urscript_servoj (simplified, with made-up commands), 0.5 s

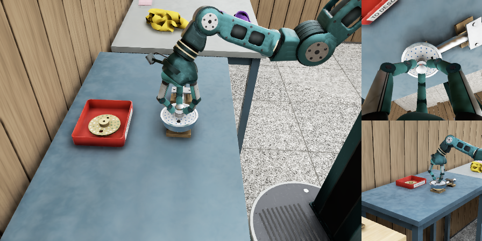R joints 13 27 81 20 -73 150, 583 -78 85, 0 0 -100, -96 -30 0, 26, tips 0 -22 152, 18 10 152, -19 11 153. Torso joints 779. Base. Camera 719 576 606, -16 -74 -65, -98 19 2
servoj([0.2228, 0.4749, 1.4165, 0.3415, -1.2790, 2.6223])
rq_move(210)
set_thumb([0.000, -0.022, 0.152])
set_index([0.018, 0.010, 0.152])
set_middle([-0.019, 0.011, 0.153])
set_torso([0.779])
set_base([0.000, 0.000, 0.0000])

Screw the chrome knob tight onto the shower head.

servoj([0.2224, 0.4748, 1.4155, 0.3428, -1.2806, 2.6195])
rq_move(177)
set_thumb([0.000, -0.031, 0.153])
set_index([0.027, 0.015, 0.152])
set_middle([-0.027, 0.016, 0.152])
set_base([0.000, 0.000, 0.0003])
